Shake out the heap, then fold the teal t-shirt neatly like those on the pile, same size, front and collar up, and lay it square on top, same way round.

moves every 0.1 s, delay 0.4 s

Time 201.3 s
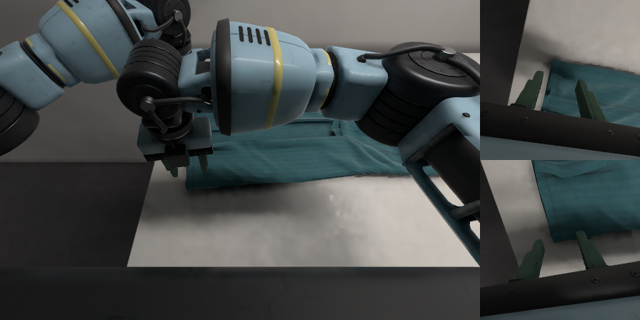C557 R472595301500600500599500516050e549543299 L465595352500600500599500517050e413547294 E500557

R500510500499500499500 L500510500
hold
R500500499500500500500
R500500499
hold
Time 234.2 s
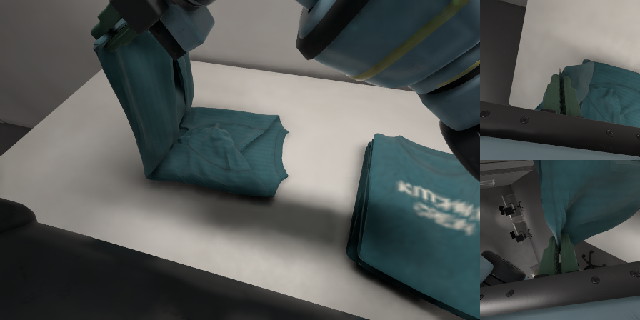C555 R454531316416550520550586495006e567537283 L461531367451583524584553490004e433501303 E514554

R483508504501500504500 L483508504
R491510503 L491510502
R499511500 L499511501
R504511499 L504511499
R505506499 L505507499
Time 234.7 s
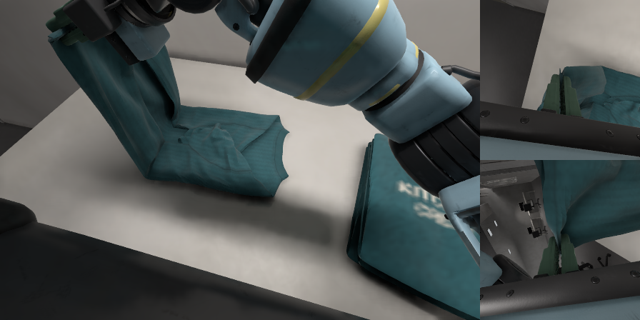C555 R439531319410537522538593498006e556542284 L447531370443578526580560493004e425501303 E514554

hold
hold
hold
R511506498499500497500 L510505498500501498500
R523511496499500494500 L522510495500501495500
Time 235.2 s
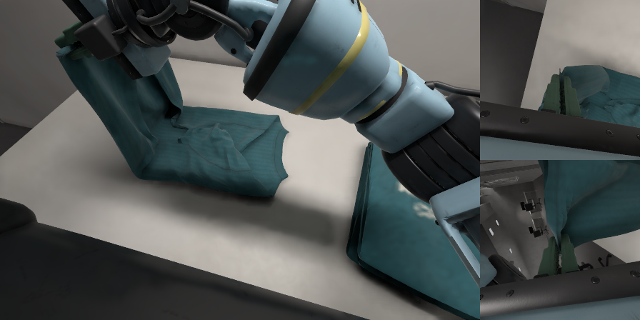C555 R439536319410537522537593498006e556546284 L447536370443578526579560493004e422503303 E514554

R531513494498500493500 L531512493499501495500
R533513493498499492500 L534512493499501495500
R534514493498499491500 L534513493500501495500
R533516493497500491500 L533515493500501495500
R532519493497500490500 L532519494500501494500e515505503
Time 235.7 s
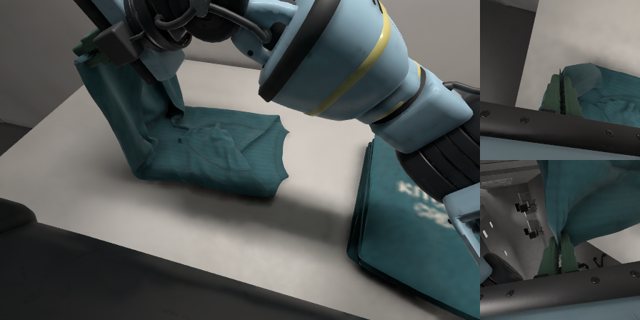C555 R445539318412542522542591497006e560546284 L453539369447581526582556492004e423504304 E514554

R531522494497500490500 L532522495501501494500
R530524495497500490500 L531524494501501494500
R530526495497499490500 L530526494501501494500
R530527495498499490500 L530526495501501494500
R529527495498500490500 L530526495500501494500
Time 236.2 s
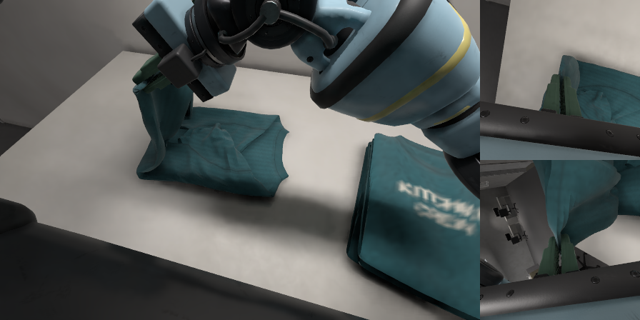C555 R463547315420557519557582494006e574545282 L471547366456585527587548490004e432507306 E514554

R529526495497500490500 L529526495500501494500
R528526495497500490500 L527526496501501494500
R525525496498500492500 L525525496501501495500
R523525497498500494500 L523524496501501497500
R521525497498500495500 L522524497502501498500
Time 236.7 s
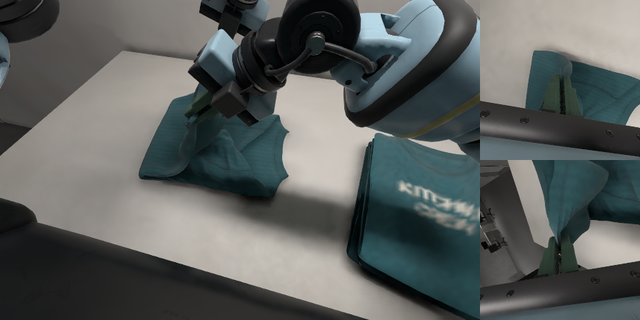C555 R479561312432571517571570491006e585547279 L487561363465589529591539489004e438513308 E514554

R520523497499500495500 L521524497502501498500
R520524497499500494500 L520524497502500498500
R520524497499500494500 L520524498502500498500
R520524497498500495500 L520524497502501498500
R519522497498500495500 L519522497501501498500
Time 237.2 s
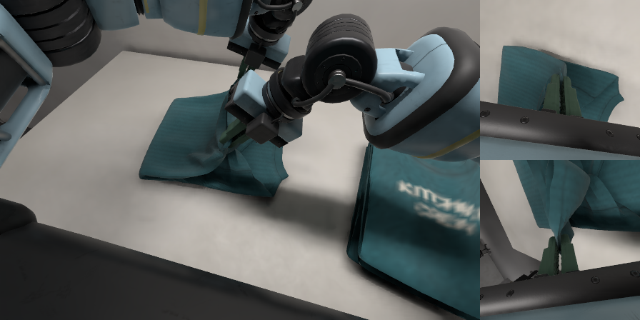C555 R493575311441579514579561488006e593551275 L500575361471590532593534489004e446520310 E514554

R512513498 L511513498
L504504499
L500500500
R499500500
hold
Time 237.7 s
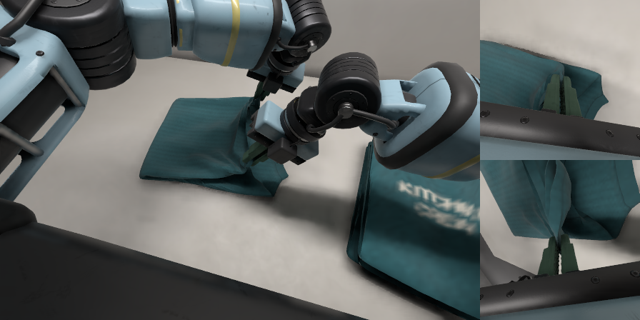C555 R502586309448585512584553487006e600555271 L510586360474590535594531489004e454527310 E514554

hold
hold
R505509496 L505509500502500500500
R511518492 L511518499504500501500
R514522490 L515523498505500502500
R514520491501500499500 L515521498505500502500
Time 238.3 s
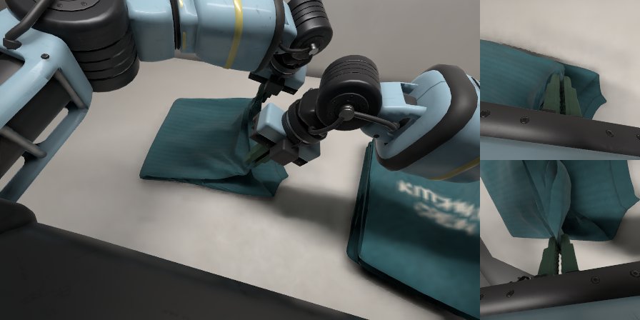C555 R503587309449585512584553487006e600555270 L511587360475590535594531489004e455528310 E514554

R510518493 L511518498504501501500
R508515495 L508514499503501500500
R507513495e507503493 L506513499502500500500
R506511496 L507512499502500500500
R504507498 L504507500
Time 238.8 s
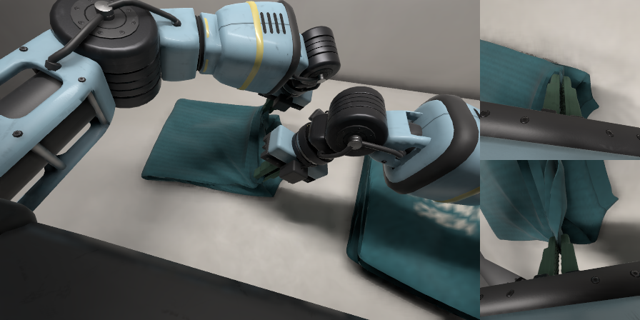C555 R508596306449585513584552487006e605559266 L516596360472587540594534491004e461533308 E514554

hold
L500501500500500500500
hold
hold
R501500500499500500518 L500500500500500500520
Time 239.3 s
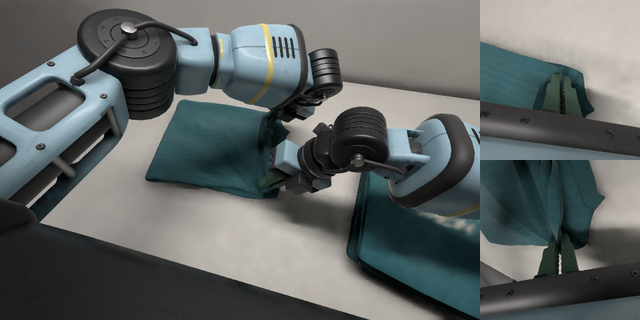C555 R512602304449585513584552487006e609562262 L520602359472585544593535492004e465537307 E514554

R500500500
R500500500500500500500
L499500500
hold
hold
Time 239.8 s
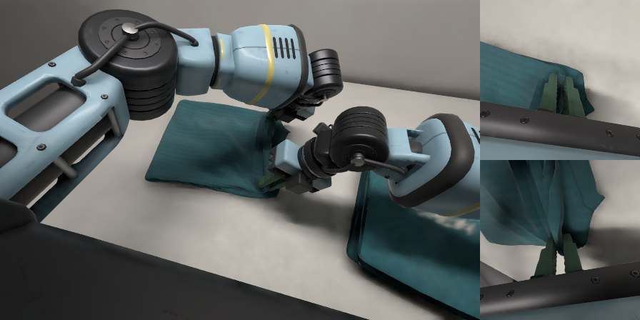C555 R512602304449585512584552487019e609562262 L520602359472585544593535492017e466537307 E514554

hold
R499500500 L499500499
R500499500500500500506 L500499499500500500506
R503492499 L502492498
R507485498 L505485496
R508482498 L506481494
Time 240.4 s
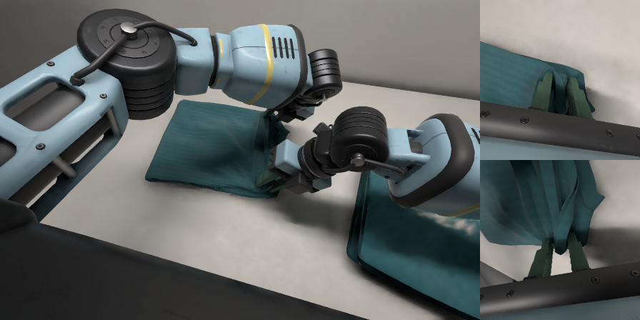C555 R512602304449585513584552487024e609562262 L519602359472585544593535492024e465537307 E514554

R510482498500500499510 L504481495499500500510
R518483501499500496500 L491482495496500498500
R526484503498500493500 L476483495493500495500
R529483504497500491500 L469483495491500494500
R529484503497500491500 L468484494490500494500
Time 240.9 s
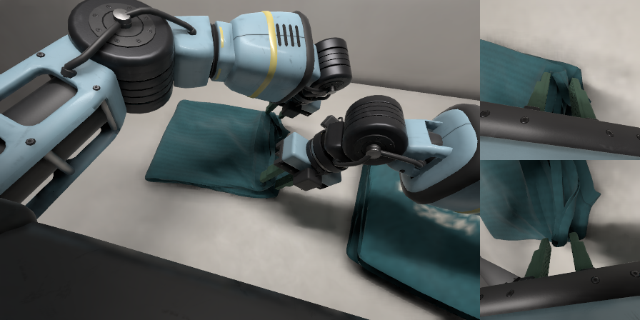C555 R514596303449585513584552487037e610559262 L521596357472585544593535492037e466534307 E514554

R530484503497500491500 L469484494491500494500
R531485504497500491500 L470484494491500494500
R530484504498499491500e505480497 L469484494490499495500e462490501
R530484504498499491500 L469484494490500495500
R531484503497500491500 L469483494491500494500
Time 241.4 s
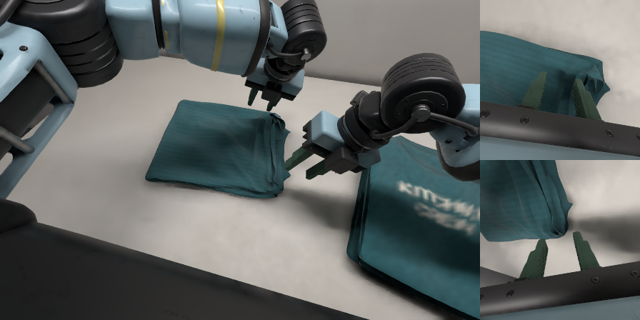C555 R529587304461592509591540485040e615551260 L508587354480593531596525487040e449527311 E514554

R528485503497500491500 L471485495491500495500
R517491502 L482491497494500497500
R506498501
R502501500500500499500
R500500500
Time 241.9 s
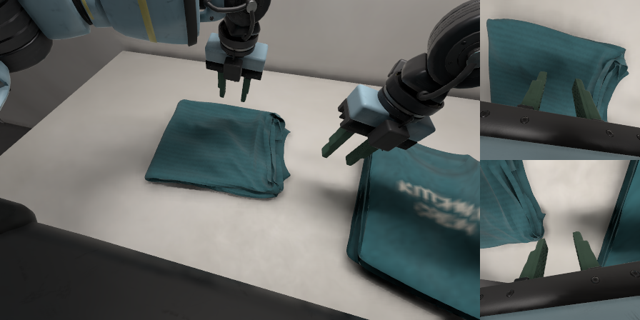C555 R544579306475597505596525484040e617542257 L493579350490598517598513484040e427523311 E514554

R499500501500500500520 L499500499500498500520
R500500506500501500500 L498500495501492499500
R501501511 L498501491501486499500
R501502513 L497501488501483498500
R501502513 L497501487502482498500
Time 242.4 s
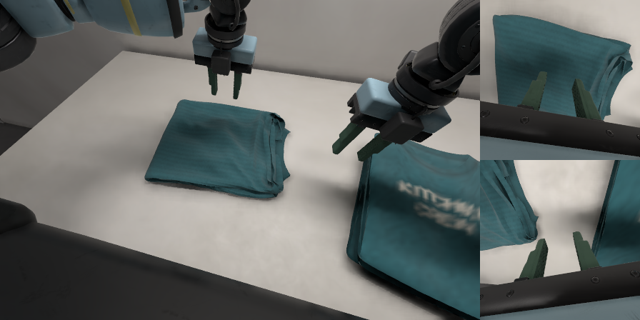C555 R548577307481598504597520484040e618539257 L489577349493599512598509484041e422523311 E514554

R502501514 L497501487502482498500
R502501514501500499500 L497502488501483498500
R501502513 L497502488501483498500
R501501513 L497501487501483498500
R502501513 L497501487501483499500e495496498
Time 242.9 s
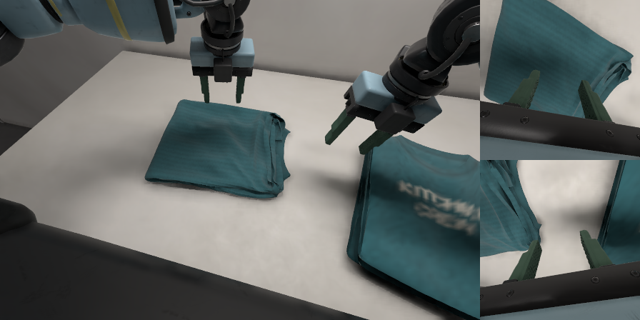C555 R549577313481598504597520483060e616540259 L487577344492599513599506512060e420522310 E514554

R502501514 L497501488501483499500e496495498
R502502514 L497501488502483498500e495496498
R501502513 L497501488502482498500e495497498
R501502513501500499500 L497501487501482498500e494498498
R502501513 L497502487501483498500e495497498
